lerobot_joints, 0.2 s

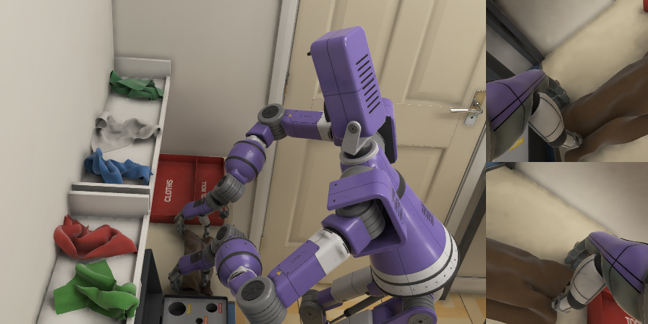R joints 102 29 -103 101 30 -67 89, 534 -39 26, 0 0 -100, 100 4 -1, 64, tips 15 7 124, 21 86 126, 4 86 126, -12 87 122. L joints 87 49 -89 116 21 -77 91, 488 160 23, 0 0 -100, -98 -21 0, 60, tips 15 -9 124, 21 -84 125, 4 -84 125, -12 -85 122. Torso joints 374. Base. Camera 242 1267 1305, 10 -80 -59, -98 -19 9
{"right_j1.pos": 101.9, "right_j2.pos": 28.6, "right_j3.pos": -103.0, "right_j4.pos": 101.0, "right_j5.pos": 30.0, "right_j6.pos": -67.4, "right_j7.pos": 89.3, "right_grip.pos": 67, "right_thumb_x.pos": 14.9, "right_thumb_y.pos": 7.1, "right_thumb_z.pos": 124.4, "right_index_x.pos": 21.0, "right_index_y.pos": 86.3, "right_index_z.pos": 125.6, "right_middle_x.pos": 3.7, "right_middle_y.pos": 86.0, "right_middle_z.pos": 125.6, "right_ring_x.pos": -12.4, "right_ring_y.pos": 86.9, "right_ring_z.pos": 121.9, "left_j1.pos": 86.8, "left_j2.pos": 48.6, "left_j3.pos": -88.8, "left_j4.pos": 116.0, "left_j5.pos": 21.4, "left_j6.pos": -76.6, "left_j7.pos": 91.0, "left_grip.pos": 62, "left_thumb_x.pos": 15.1, "left_thumb_y.pos": -9.4, "left_thumb_z.pos": 124.4, "left_index_x.pos": 21.2, "left_index_y.pos": -84.2, "left_index_z.pos": 125.5, "left_middle_x.pos": 4.0, "left_middle_y.pos": -84.4, "left_middle_z.pos": 125.5, "left_ring_x.pos": -12.2, "left_ring_y.pos": -85.3, "left_ring_z.pos": 121.7, "t1.pos": 374.0, "forward.pos": 0.0, "left.pos": 0.0, "turn_left.pos": 0.0}

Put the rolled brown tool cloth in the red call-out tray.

{"right_j1.pos": 101.2, "right_j2.pos": 28.4, "right_j3.pos": -103.2, "right_j4.pos": 100.3, "right_j5.pos": 29.2, "right_j6.pos": -66.8, "right_j7.pos": 89.4, "right_grip.pos": 67, "right_thumb_x.pos": 15.0, "right_thumb_y.pos": 6.9, "right_thumb_z.pos": 124.4, "right_index_x.pos": 21.0, "right_index_y.pos": 86.5, "right_index_z.pos": 125.6, "right_middle_x.pos": 3.7, "right_middle_y.pos": 86.2, "right_middle_z.pos": 125.6, "right_ring_x.pos": -12.4, "right_ring_y.pos": 87.1, "right_ring_z.pos": 121.9, "left_j1.pos": 86.3, "left_j2.pos": 48.4, "left_j3.pos": -88.9, "left_j4.pos": 115.6, "left_j5.pos": 20.8, "left_j6.pos": -76.2, "left_j7.pos": 91.2, "left_grip.pos": 63, "left_thumb_x.pos": 15.3, "left_thumb_y.pos": -9.1, "left_thumb_z.pos": 124.4, "left_index_x.pos": 21.1, "left_index_y.pos": -84.4, "left_index_z.pos": 125.5, "left_middle_x.pos": 4.1, "left_middle_y.pos": -84.6, "left_middle_z.pos": 125.5, "left_ring_x.pos": -12.2, "left_ring_y.pos": -85.5, "left_ring_z.pos": 121.7, "t1.pos": 374.1, "forward.pos": 0.1, "left.pos": -0.1, "turn_left.pos": 0.0}
